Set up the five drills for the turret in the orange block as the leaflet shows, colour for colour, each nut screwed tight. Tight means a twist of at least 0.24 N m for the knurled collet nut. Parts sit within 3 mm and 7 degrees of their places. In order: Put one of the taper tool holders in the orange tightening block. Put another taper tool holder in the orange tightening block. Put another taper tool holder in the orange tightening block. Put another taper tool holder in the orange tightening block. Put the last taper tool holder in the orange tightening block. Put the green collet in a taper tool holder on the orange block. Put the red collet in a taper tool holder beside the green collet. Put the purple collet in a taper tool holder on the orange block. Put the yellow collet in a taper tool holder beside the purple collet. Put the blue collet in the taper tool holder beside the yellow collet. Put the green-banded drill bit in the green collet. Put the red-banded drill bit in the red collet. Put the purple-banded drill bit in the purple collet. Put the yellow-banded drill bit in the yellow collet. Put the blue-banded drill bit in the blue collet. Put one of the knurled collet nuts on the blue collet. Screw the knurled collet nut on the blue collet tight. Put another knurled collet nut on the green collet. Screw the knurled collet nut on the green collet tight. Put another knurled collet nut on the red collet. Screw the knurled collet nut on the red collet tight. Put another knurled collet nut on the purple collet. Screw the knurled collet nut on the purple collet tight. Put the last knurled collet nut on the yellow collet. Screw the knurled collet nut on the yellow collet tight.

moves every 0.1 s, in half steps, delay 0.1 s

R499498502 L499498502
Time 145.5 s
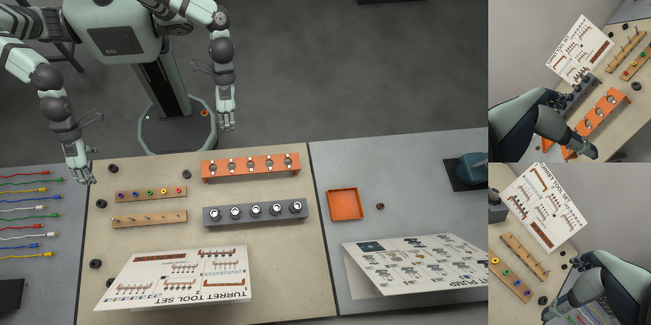C570 R385698319500600499507499400081t513490603i518589604m503590605r489590602e335626387 L483693360500600500493500600081t513510603i518411604m503411605r489410602e434615412

R499492502 L499492502
R499480502e501484498 L499478502e501482498
R499462504e501466498 L499462504e500466497
R499452504e501456498 L499452504e500456497
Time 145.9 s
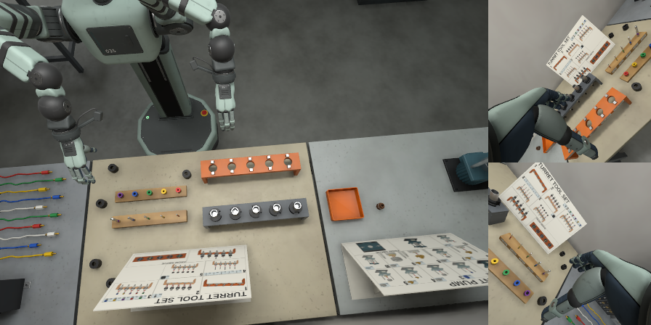C570 R385695319500600499507499400081t513490603i518589604m503590605r489590602e335625387 L483690359500600500493500600081t513510603i518411604m503411605r489410602e434614413

R499456504e501460498 L499456504e501458496
R499466502e502466494 L499466502e502464494
Le502480494
hold
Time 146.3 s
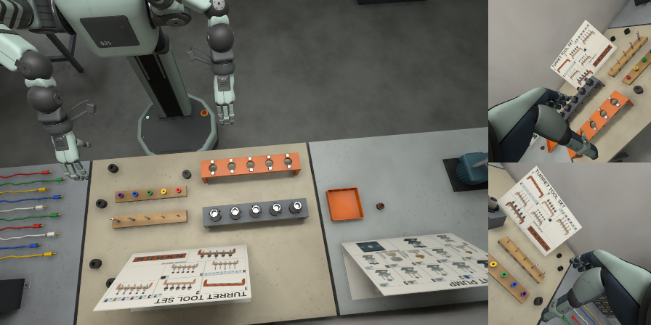C570 R385687319500600499507499400081t513490603i518589604m503590605r489590602e335616387 L483682360500600500493500600081t513510603i518411604m503411605r489410602e434605412

hold
hold
hold
hold
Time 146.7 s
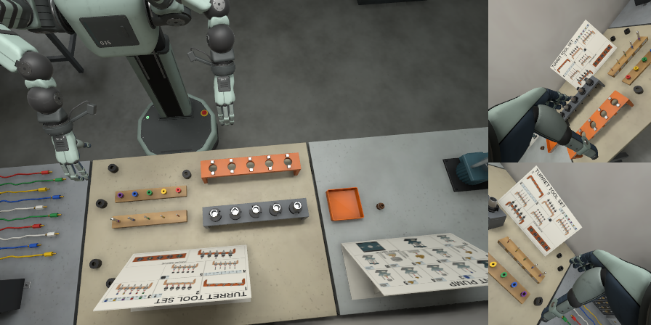C570 R385688319500600500507500400081t513490603i518589604m503590605r489590602e335615387 L483683360500600500493500600081t513510603i518411604m503411605r489410602e434604412

B501504501
L499498502 B503512502
B505521504
B507529506
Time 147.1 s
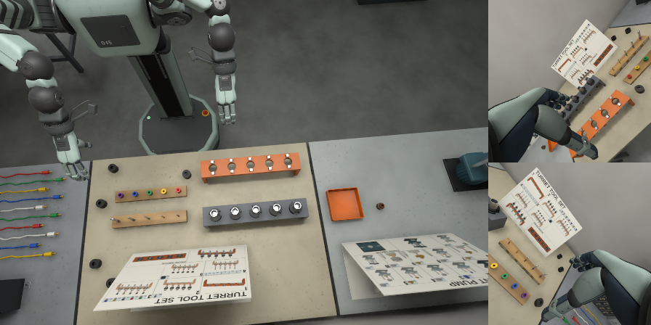C570 R387687318501600499508499400081t513490603i518589604m503590605r489590602e337615387 L485682360500600499492501600081t513510603i518411604m503411605r489410602e436604412

B509536507
B510544508
B511550510
B513556511
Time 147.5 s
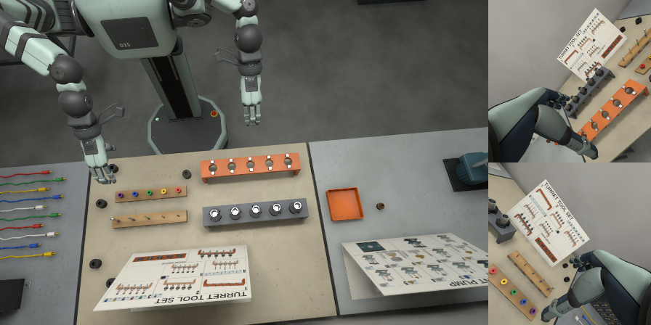C570 R408688316500600500510500400081t513490603i518589604m503590605r489590602e353615383 L505683359500600500490500600081t513510603i518411604m503411605r489410602e452604411

B514561512
B515563512
B515565513
B515567513
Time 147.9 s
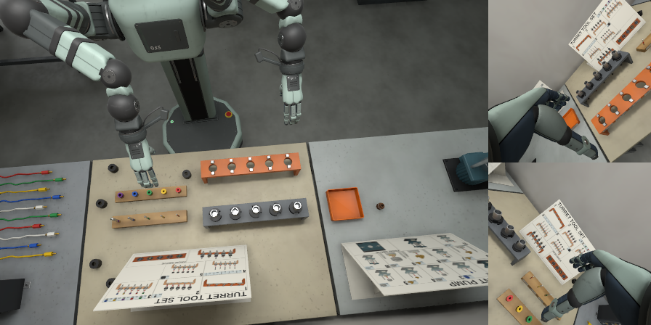C570 R439687313500600499513499401081t513490603i518589604m503590605r489590602e381615379 L534683360500600500487500599081t513510603i518411604m503411605r489410602e478604409

B515567513
B515564513
B515562512
B514559512
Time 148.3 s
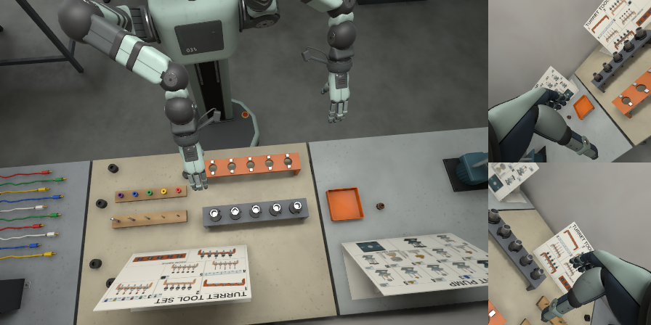C570 R473687311500600499517499401081t513490603i518589604m503590605r489590602e412615375 L566683361499600500483500599081t513510603i518411604m503411605r489410602e508604409

B513555511
B511549510
B510542508
B508535507
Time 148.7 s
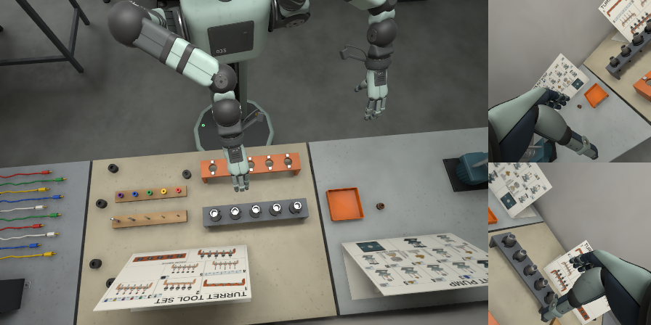C570 R500688310500600500520500402081t513490603i518589604m503590605r489590602e438615372 L592683363499600500480500598081t513510603i518411604m503411605r489410602e533604409

B506527505
B504519503
B503510502
hold
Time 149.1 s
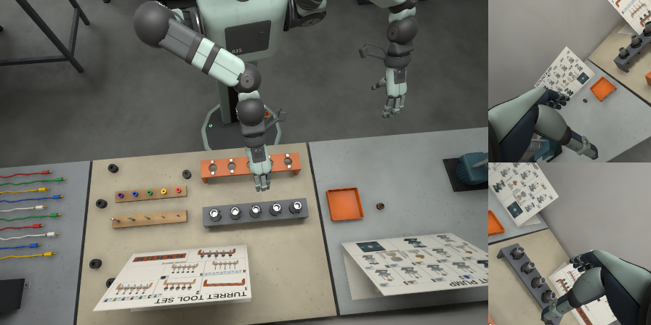C570 R512687310500600499521499402081t513490603i518589604m503590605r489590602e451615371 L604683365500600500479500598081t513510603i518411604m503411605r489410602e545604410

hold
hold
hold
hold
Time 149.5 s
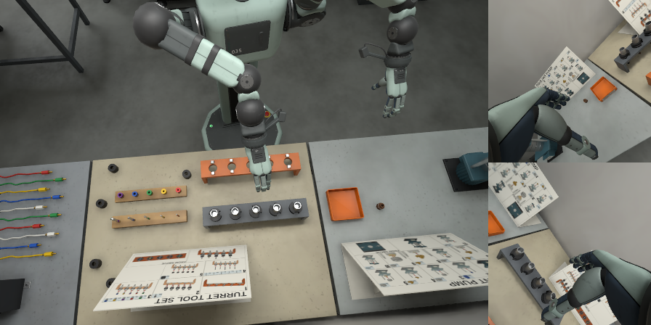C570 R511687310500600500521499402081t513490603i518589604m503590605r489590602e452615371 L603682365500600500479500598081t513510603i518411604m503411605r489410602e547604410

hold
hold
hold
hold
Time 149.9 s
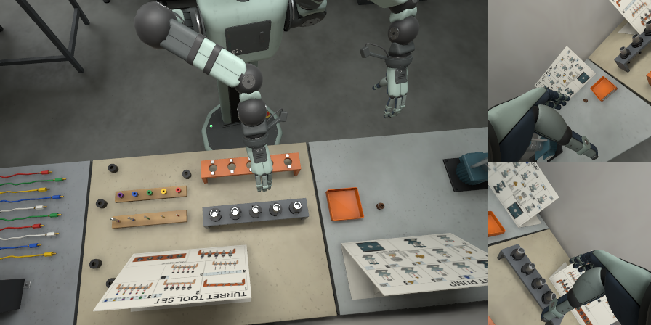C570 R512687310500600499521499402081t513490603i518589604m503590605r489590602e453615371 L604683365500600500479500598081t513510603i518411604m503411605r489410602e547604410

R515490495500494500500t500503501i500497501m500497500r500497500
R537488485500488500500t500507501i500493501m500493500r500493500
R565510472500478500500t500510501i500490501m500490500r500490500
R585538460500468500500t500506500i500495500m500495500r500495500
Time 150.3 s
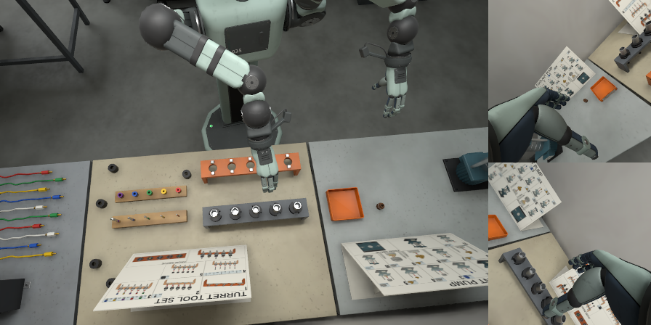C570 R517686308500600499527499404077t513495605i518583606m503585605r490585602e455616370 L603683365500600499479500598081t513510603i518411604m503411605r489410602e547604410

R593566454500458500500t500504500i500497500m500495500r500496500
R592584456498450499500t500510501i500495501
R577604464498448499500t500501500i500499500m500499500r500499500
R558620474500448497500t500506500i500498500m500498500r500499500
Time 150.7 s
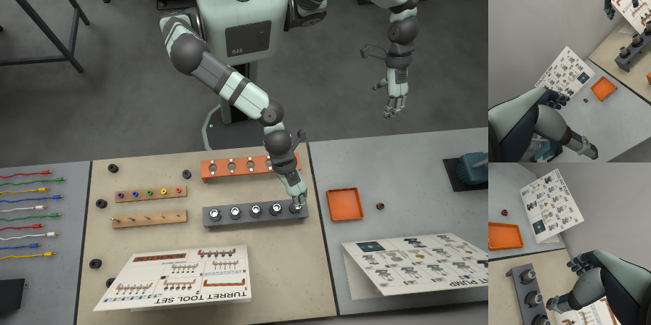C570 R537701298500600500556500417062t513504605i518577606m503579605r490579602e469629363 L604683364500600500479500598081t513510603i518411604m503411605r489410602e547604410

R536624484500456497500t500496499i500501499m500499500
R521620492498464499500
R510594498498478499500
R502566501498488499500i500501500
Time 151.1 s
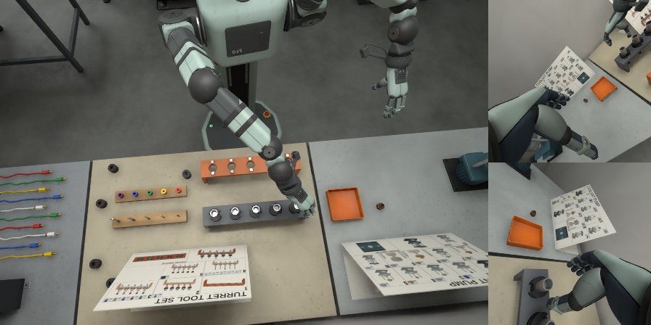C570 R544726295499600500577500437063t513501604i518577605m503578605r490579602e476649356 L604683364500600500479500598081t513510603i518411604m503411605r489410602e547604410

R499532502
R497512503
hold
hold
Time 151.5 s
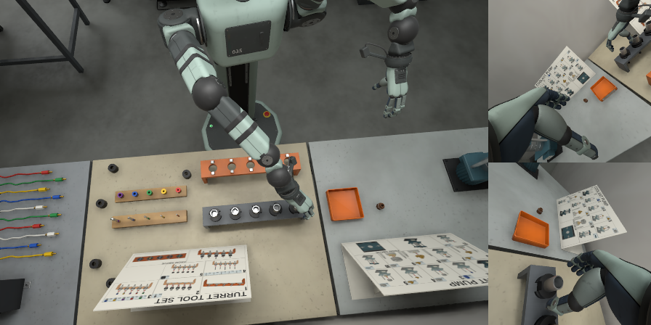C570 R545733295500600499579500439065t513500604i518578605m503578605r490579602e477656355 L604683365500600499479500598081t513510603i518411604m503411605r489410602e547604410

hold
hold
R495496503
hold
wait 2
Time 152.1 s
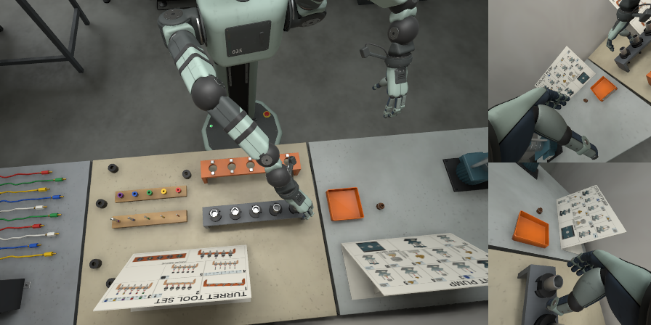C570 R544732295500600499579500439065t513500604i518578605m503578605r490579602e476655355 L604683365500600500479500598081t513510603i518411604m503411605r489410602e547604410

hold
Rt500499500i500502500m500501500r500499500
Rt500495500i501505500m500504500r500486498
Rt500492500i502509500m501508500r501463483
Rt500491499i502506500m502510500r502460466
Ri501505499m502508500r502473458
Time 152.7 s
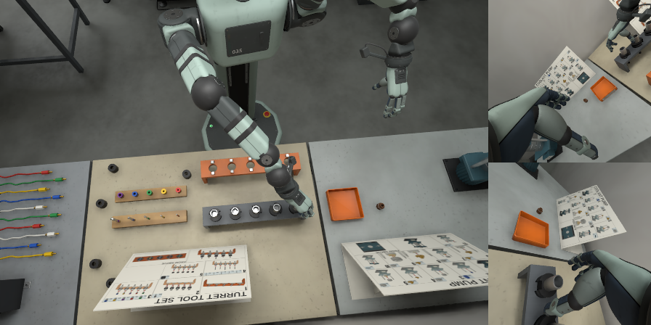C570 R544732295500600499579500439078t512494604i519586605m504584605r490551593e476655355 L604683365500600500479500598081t513510603i518411604m503411605r489410602e547604410

Rr501490474
hold
Rr500500495
hold
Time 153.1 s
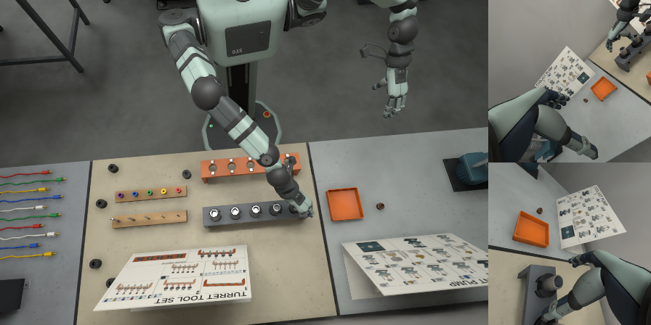C570 R544732295500600499579500439081t512490603i520587605m505590605r491533559e476655355 L604683365500600500479500598081t513510603i518411604m503411605r489410602e547604410

hold
hold
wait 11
R496520502t500505501i500499500m500499500
R497544500t500509502i500495501m500496500
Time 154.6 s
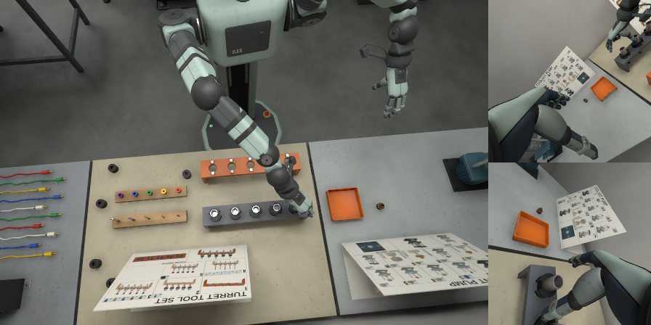C570 R544732295500600499579500439081t512490603i520588605m505590605r492534556e476655355 L604683365500600500479500598081t513510603i518411604m503411605r489410602e547604410

R499560502t500511501i500493500m500492500
R499556502t500512500i501493499m500490500
R497540503501500498500t500510500i501494499m500489500
R496524502t500510500i500494499m500489500
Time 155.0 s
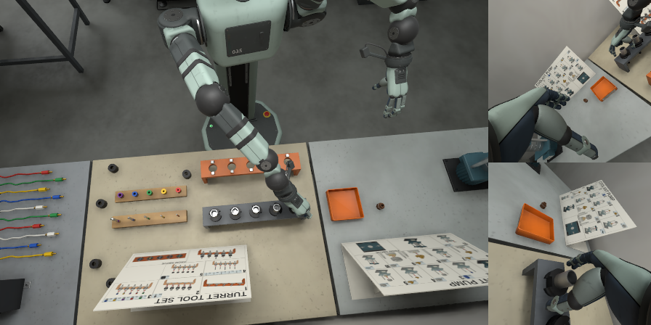C570 R544743295500600499579500439066t513502605i520578606m505582605r492534556e478663354 L604683365500600500479500598081t513510603i518411604m503411605r489410602e547604410

R496510502500500500500t500510500i500492500m500489500
Rt500511500i500490500m500489500
Rt500510500i500489500m500489500
Rt500497500i500489500m500495500
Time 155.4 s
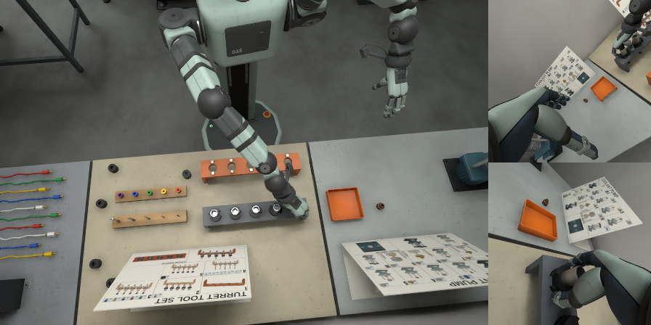C570 R544747294500600500579500439043t513513605i520569605m505568605r492534556e479666354 L604683365500600500479500598081t513510603i518411604m503411605r489410602e547604410

Rt501504499i499498500m500498499
Rt501516497i499495499m500495498r500500498
Rt502528493i499492498m500491497
Rt502527493i499490498m500490497r500500497
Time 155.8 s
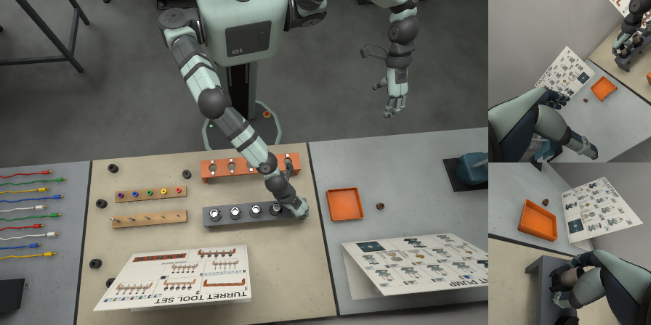C570 R544747294500600500579500439041t512512605i520566606m505565605r492534555e479666355 L604683365500600500479500598081t513510603i518411604m503411605r489410602e547604410

Rt503527493i499487498m499487497
Ri498486498r500500498
Rr500500498
Rm500487496r500500498
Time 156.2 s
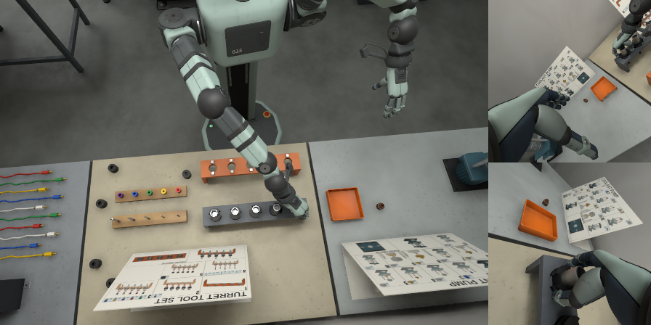C570 R544747295500600500579500439039t513514605i520566605m505565605r492534552e479666354 L604683365500600500479500598081t513510603i518411604m503411605r489410602e547604410

R497496503
R497494503r500500498
R497480503
R497456503
R499434502t502527492r500501498
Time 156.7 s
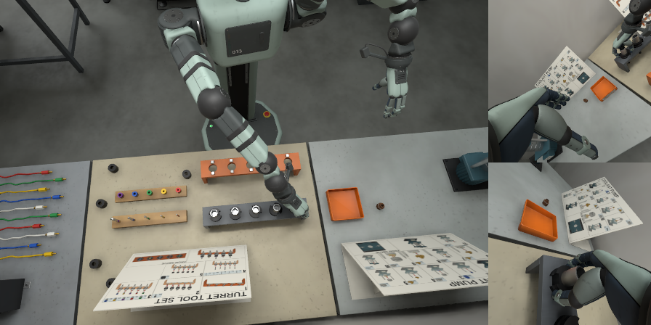C570 R544746295500600500579500439039t513514605i520566606m505565605r492534549e479665354 L604683364500600500479500598081t513510603i518411604m503411605r489410602e547604410

R497422503
R496422507
R495424512e486458501
R495438536t501526493r500501499e478448504
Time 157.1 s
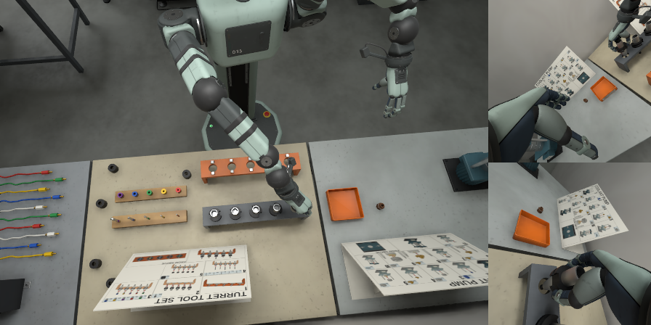C570 R544732295500600500579500439039t513514604i520566606m505565605r492535547e477655355 L604683365500600500479500598081t513510603i518411604m503411605r489410602e547604410

R492452570500502500500e469434508
R488468607
R488480628500502500500
R488494638500502500500
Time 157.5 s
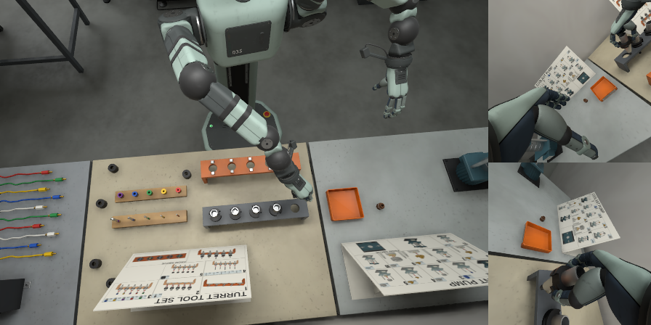C570 R543723307500600500578500438039t512514604i520566606m505565605r492536546e470641357 L604683364500600500479500598081t513510603i518411604m503411605r489410602e547604410

R487506633
R490520611
R492536578
R494550546
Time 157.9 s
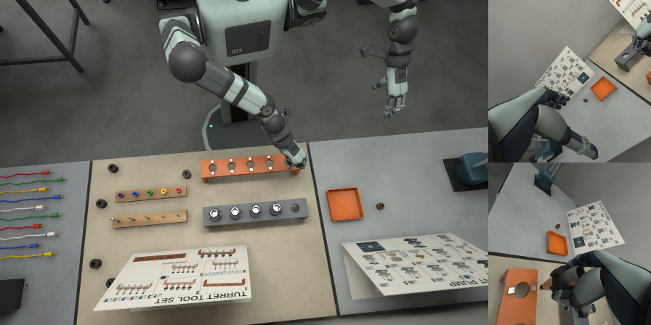C570 R541724334500600499578499437039t512514604i520566606m505565605r492536546e467632360 L604683365500600499479500598081t513510603i518411604m503411605r489410602e547604410

R496562520502502501500
R498564506e516552479
R496562502e513554479
R496550502e510544485
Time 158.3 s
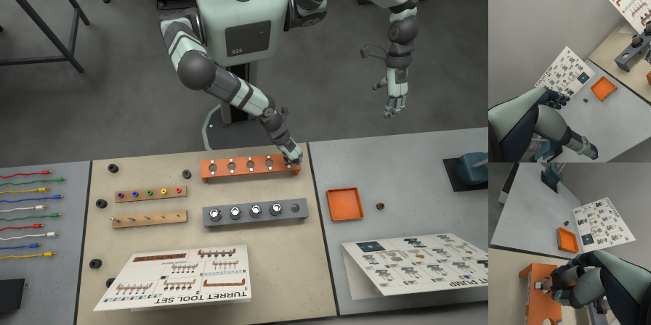C570 R541737340500600500577500437039t512514604i520566606m505565605r492536546e471639358 L604683364500600500479500598081t513510603i518411604m503411605r489410602e547604410

R497536503e509530492
R499518504e507520495
R497508503e503512497
R496502502e501506498
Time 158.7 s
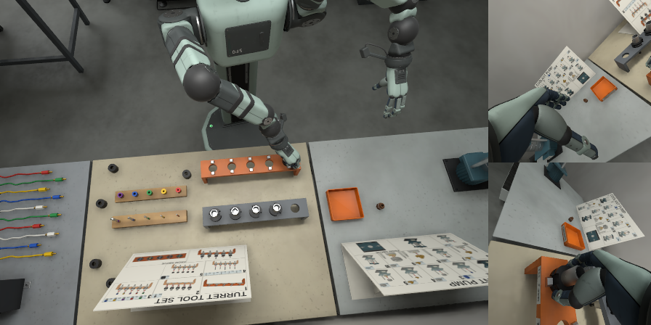C570 R541746340500600500577500437039t512514604i520566606m505565605r492536546e473646356 L604683365500600500479500598081t513510603i518411604m503411605r489410602e547604410

Re501504498
hold
hold
hold
